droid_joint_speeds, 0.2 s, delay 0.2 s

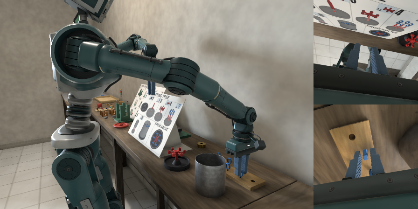R joints 77 30 -112 53 -82 61 -84, 569 -277 41, 0 1 -100, -95 -30 0, 20. L joints 117 44 -111 133 -77 75 -78, 315 140 286, 1 0 -100, 30 -95 1, 25. Torso joints 487. Base. Camera 158 -902 425, 17 97 -19, 98 -18 -2

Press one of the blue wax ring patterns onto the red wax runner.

[0.00, -0.01, 0.00, -0.01, 0.00, 0.00, -0.01, 0.82, 0.00, 0.00, 0.00, 0.00, 0.00, 0.00, 0.00, 0.77, 0.000, 0.000, 0.000, 0.00]
